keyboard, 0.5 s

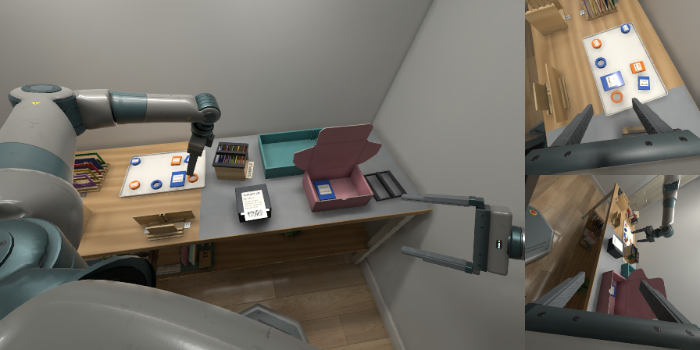R 361 494 234, -72 52 46, -10 -73 68, 128. L -265 608 546, -39 92 2, 5 1 100, 91. Base. Head 21 51. Camera 734, 0 78 62, 100 0 0

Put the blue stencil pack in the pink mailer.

L> a64 f35 w10 q7
